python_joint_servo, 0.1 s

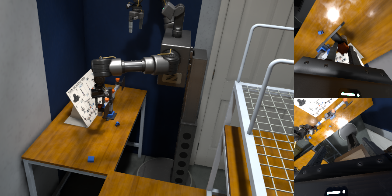R joints 159 15 -104 112 -62 62 -140, 330 -80 1481, 0 0 -100, -40 -92 0, 110. L joints 91 27 -112 102 -69 -4 105, 498 205 1024, 0 0 -100, 86 50 0, 32. Torso joints 916. Base. Camera 34 1718 2013, 9 -86 -50, -99 -14 7
right.servo_j([2.773, 0.258, -1.821, 1.963, -1.080, 1.091, -2.452])
right.gripper.move(0.110)
left.servo_j([1.587, 0.474, -1.954, 1.788, -1.202, -0.067, 1.828])
left.gripper.move(0.032)
torso.move(0.916)
base.move(0.000, 0.000, 0.000)

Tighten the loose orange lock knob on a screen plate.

right.servo_j([2.780, 0.256, -1.824, 1.955, -1.085, 1.099, -2.461])
left.servo_j([1.628, 0.464, -2.013, 1.805, -1.154, -0.046, 1.360])
left.gripper.move(0.000)
torso.move(0.913)
